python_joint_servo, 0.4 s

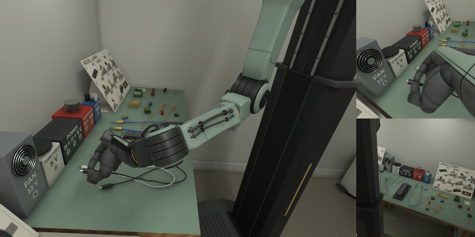R joints -31 6 84 -54 -82 140, 607 92 878, 67 -1 -74, -1 -100 1, 1, tips 23 40 128, 25 66 131, 8 54 76, -14 52 68. Torso joints 755. Base. Camera 524 531 1263, -28 -85 -46, -96 27 9
arm.servo_j([-0.545, 0.103, 1.474, -0.937, -1.437, 2.449])
arm.gripper.move(0.001)
arm.move_thumb(0.023, 0.040, 0.128)
arm.move_index(0.025, 0.066, 0.131)
arm.move_middle(0.008, 0.054, 0.076)
arm.move_ring(-0.014, 0.052, 0.068)
torso.move(0.755)
base.move(0.000, 0.000, 0.000)

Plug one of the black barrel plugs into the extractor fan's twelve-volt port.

arm.servo_j([-0.556, 0.289, 1.316, -1.000, -1.639, 2.644])
arm.gripper.move(0.000)
arm.move_thumb(0.024, 0.045, 0.126)
arm.move_index(0.026, 0.061, 0.128)
arm.move_ring(-0.013, 0.051, 0.067)
